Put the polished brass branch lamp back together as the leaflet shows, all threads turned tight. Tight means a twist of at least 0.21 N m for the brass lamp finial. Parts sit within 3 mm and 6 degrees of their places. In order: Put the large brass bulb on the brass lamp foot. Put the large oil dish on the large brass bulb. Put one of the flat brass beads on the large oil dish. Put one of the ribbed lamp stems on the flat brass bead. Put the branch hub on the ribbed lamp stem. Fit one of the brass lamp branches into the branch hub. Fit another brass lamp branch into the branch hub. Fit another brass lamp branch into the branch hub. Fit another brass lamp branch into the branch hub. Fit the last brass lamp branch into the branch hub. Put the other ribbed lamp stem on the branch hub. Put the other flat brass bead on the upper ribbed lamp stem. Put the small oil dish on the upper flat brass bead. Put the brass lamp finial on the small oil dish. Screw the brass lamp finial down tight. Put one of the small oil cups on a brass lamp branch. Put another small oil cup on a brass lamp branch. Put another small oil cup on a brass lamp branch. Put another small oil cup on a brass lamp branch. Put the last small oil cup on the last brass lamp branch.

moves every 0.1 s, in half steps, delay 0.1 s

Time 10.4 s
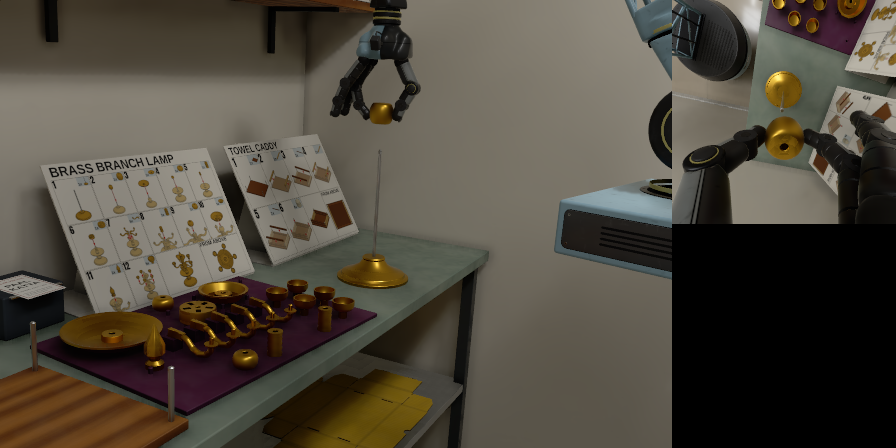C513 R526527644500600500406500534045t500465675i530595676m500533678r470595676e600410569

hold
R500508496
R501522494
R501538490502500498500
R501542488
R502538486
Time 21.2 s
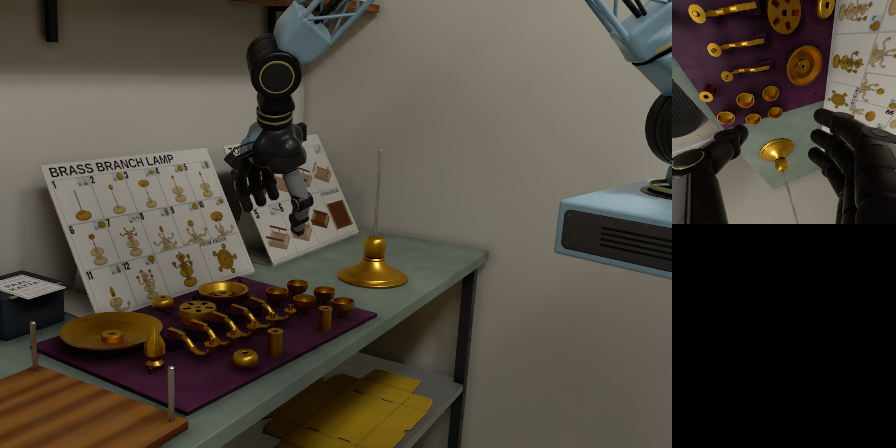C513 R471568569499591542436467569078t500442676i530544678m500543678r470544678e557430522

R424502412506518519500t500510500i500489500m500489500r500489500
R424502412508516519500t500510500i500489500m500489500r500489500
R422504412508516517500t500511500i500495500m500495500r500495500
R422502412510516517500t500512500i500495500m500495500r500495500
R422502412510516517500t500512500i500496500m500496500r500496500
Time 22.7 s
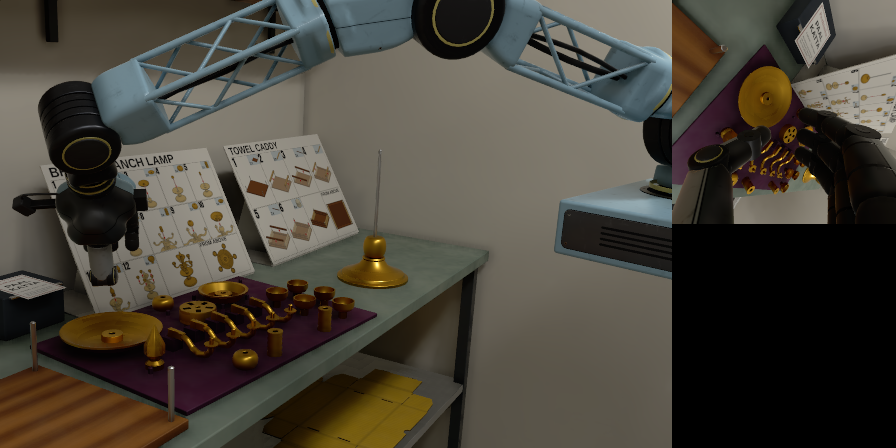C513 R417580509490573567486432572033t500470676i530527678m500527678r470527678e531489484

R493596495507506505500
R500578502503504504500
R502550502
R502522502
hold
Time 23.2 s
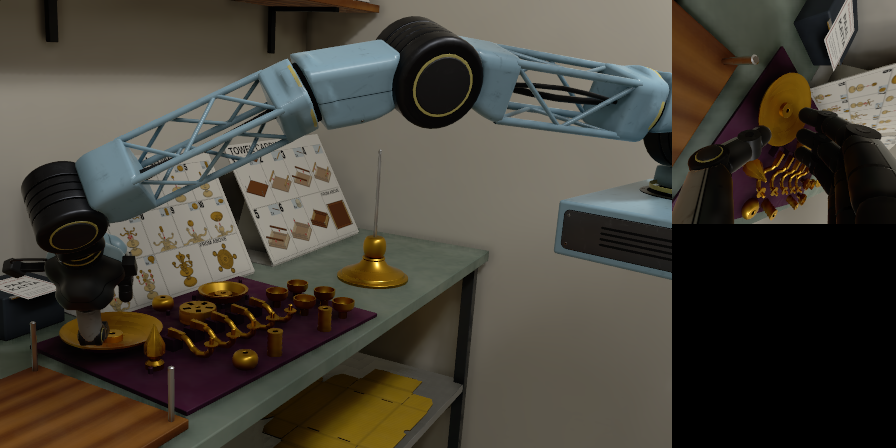C513 R417597508491571570491429570033t500471676i530527678m500527678r470527678e528505484

R500500500
hold
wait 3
R500510500
R500524500
R500536498
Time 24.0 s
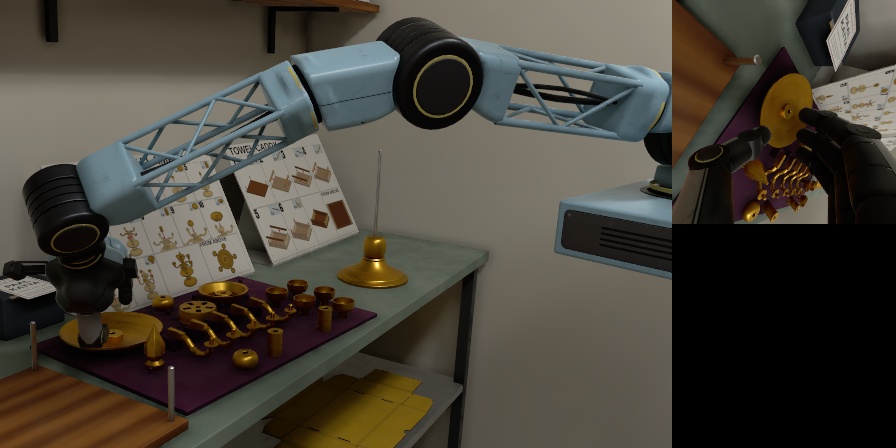C513 R416598508490571570491430570033t500471676i530527678m500527678r470527678e528506484

R500540498
R500536498
R500532498
hold
R500506500
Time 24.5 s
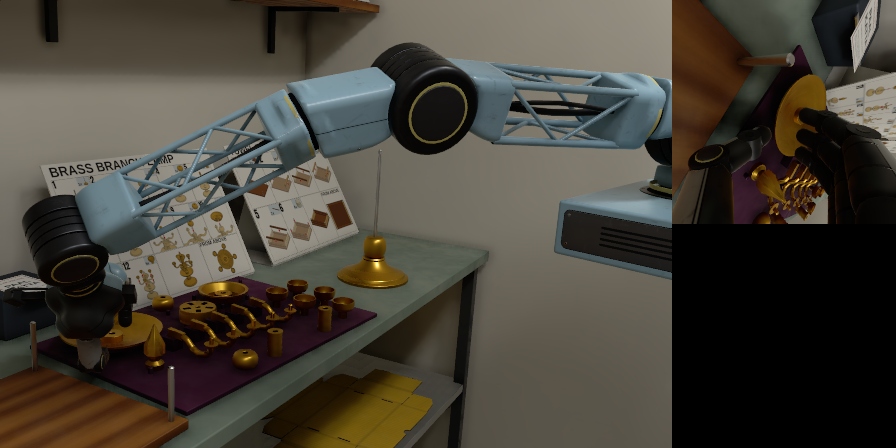C513 R416607507491571570491429570033t500471676i530527678m500527678r470527678e527514484

hold
hold
hold
R502498502
R501500508
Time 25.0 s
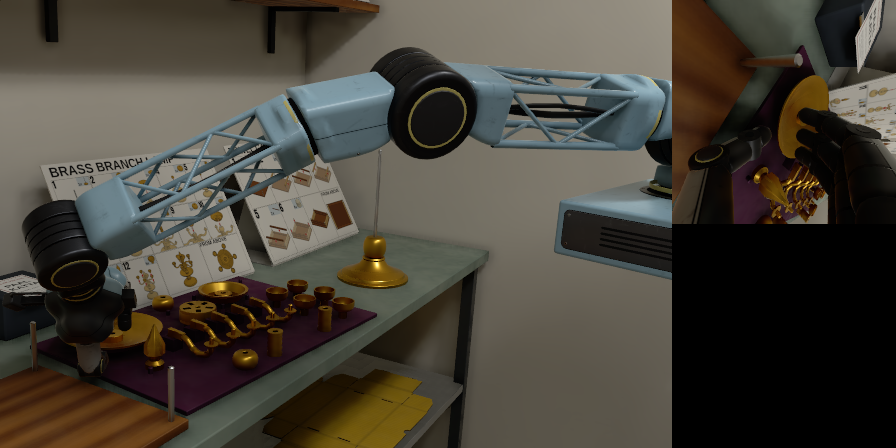C513 R416607508490571570491429570033t500471676i530527678m500527678r470527678e527514484

R499500512
R498500514
R499498512
R501498512
R499500512
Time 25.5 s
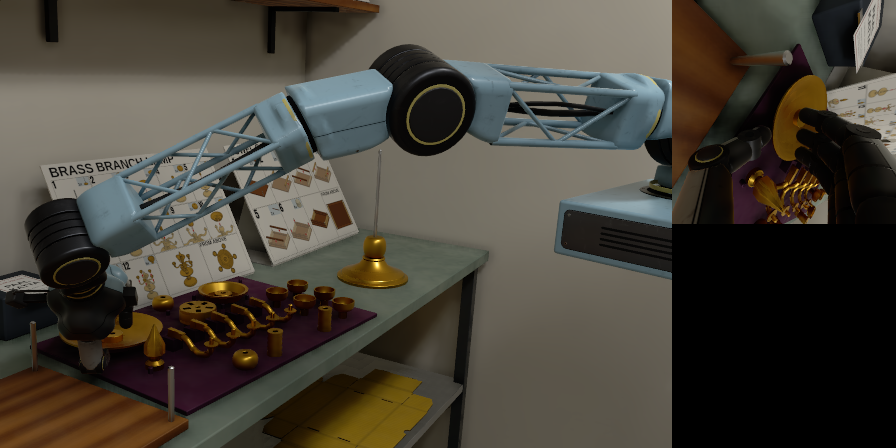C513 R416607510490571570491429570033t500471676i530527678m500527678r470527678e527513485

R499500512
R498498514
R498498516
R498498516502500500500t500501500
R498498514t500502500
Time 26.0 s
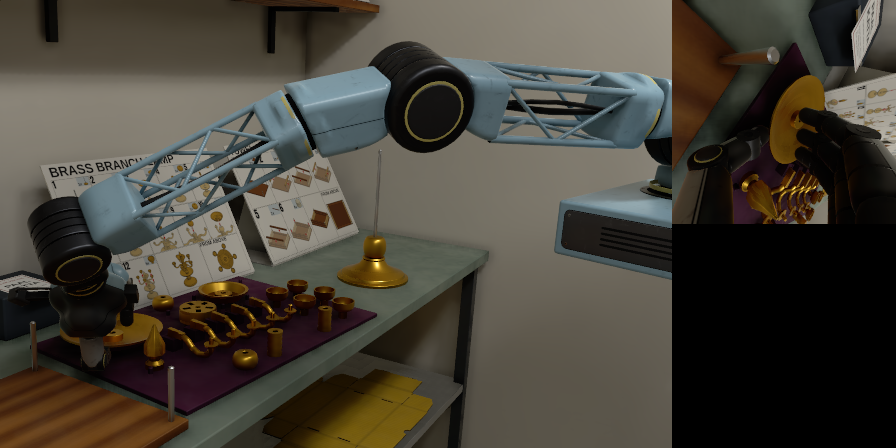C513 R415607513490571570491429570035t500469676i530527678m500527678r470527678e526512486

R499498512
R500498514t500503500
R500498516
R500498514
R499498510t500504499
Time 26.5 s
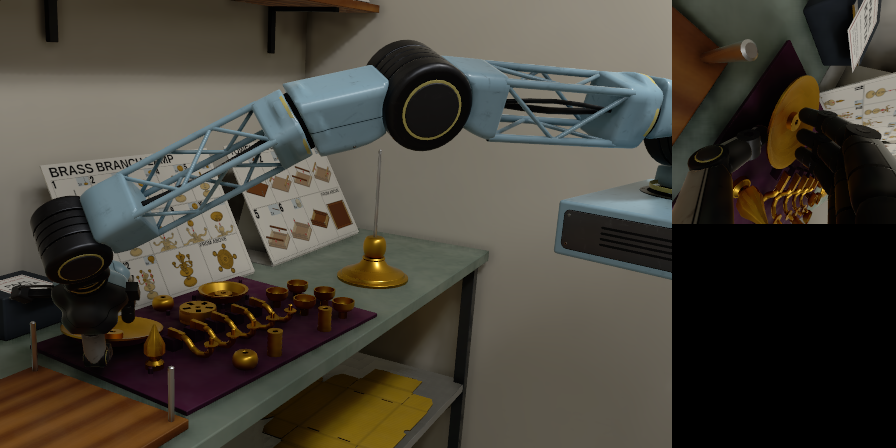C513 R415607516490570570491429570035t500468677i530527678m500527678r470527678e526511487

hold
Rt500505499
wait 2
Rt500502499i500497500m500497500r500497500
Ri500495500m500496500r500495500
hold
Rt500501499i500495500m500496500r500495500
R500500504t500501500i500495500m500496501r500495500
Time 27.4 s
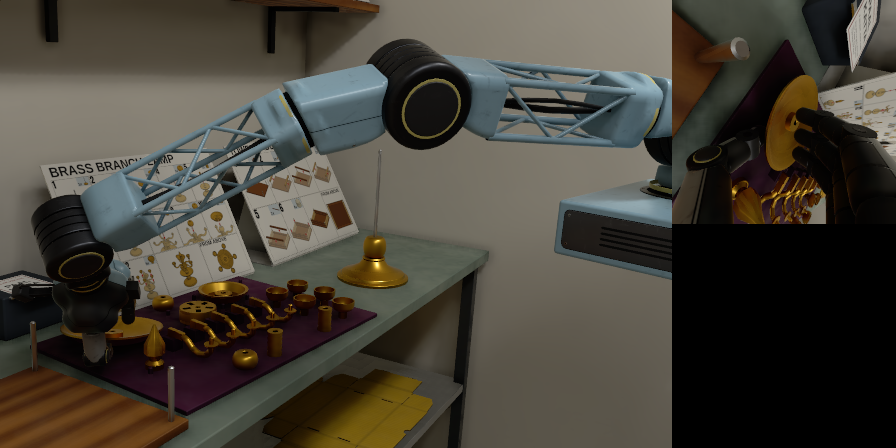C513 R415607517490571570491429570032t500467676i530522678m500523678r470522678e526511487

Rt500501500i500495500m500496500r500495500
Rt500501500i500495500m500495500r500495500
Ri500495500m500495500r500495500
Ri500495500m500495500r500495500
Ri500495500m500495500r500495500
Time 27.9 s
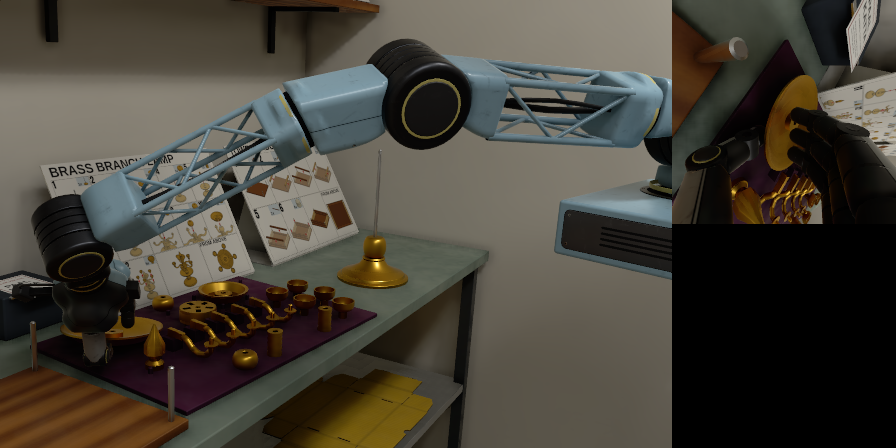C513 R415607517490571570491429570026t500467676i530515678m500516678r470515678e526511487

Ri500495500m500495500r500495500
Ri500495500m500495500r500495500
Ri500495500m500495500r500495500
Ri500496500m500495500r500496500
Rt500506499i500498499m500498499r500498499
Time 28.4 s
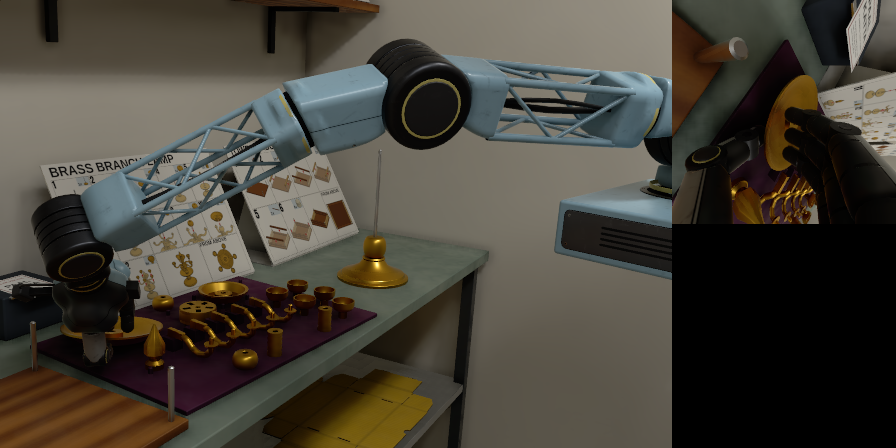C513 R415607517490571570491429570019t500467676i530508678m500509678r470508678e526511487

Rt500515496i500495497m500495497r500495497
Rt500524492i500491495m500491495r500491495
Rt500525490i500491495m500491495r500491495
Rt500522492i500491497m500492497r500492497
Rt500519493i500490496r500492497
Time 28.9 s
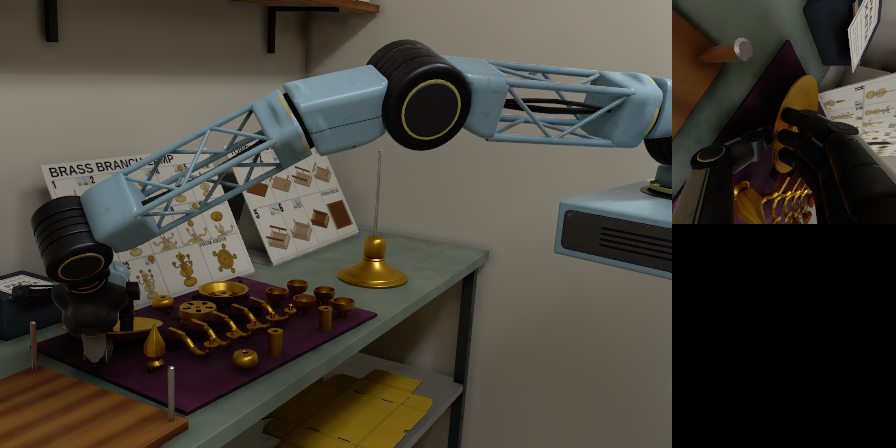C513 R415607517490571570491429570000t500477673i530504675m500499673r470503675e526511487

R500494504504500500500r500491497
R500490504508500501500i500489495m500497499
R500486502514500502500t500519493r500490496
R500484500518500502500i500488495m500496498
R500482496518498502500m500495498r500488495
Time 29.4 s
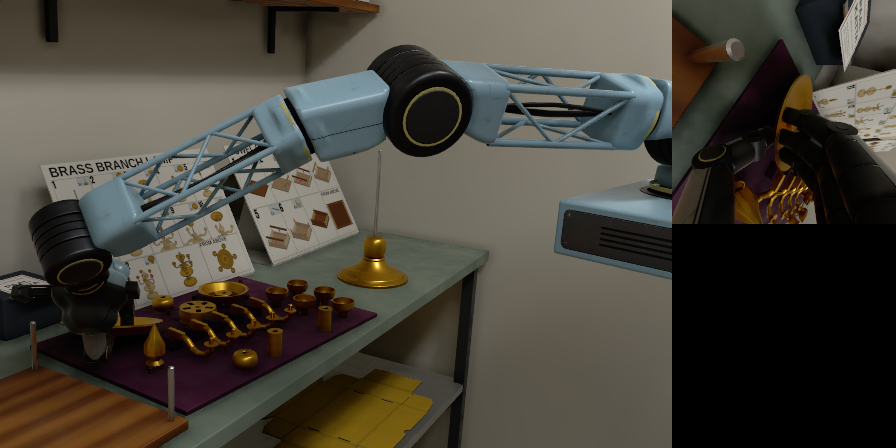C513 R415605517490565576491424564000t500477673i530504676m500499674r470503677e526515485

R502480496518500502500
R502476496520500504500
R501476494520500502500i500486493m500493497r500487493
R501474494520500502500
R500474496520500502500
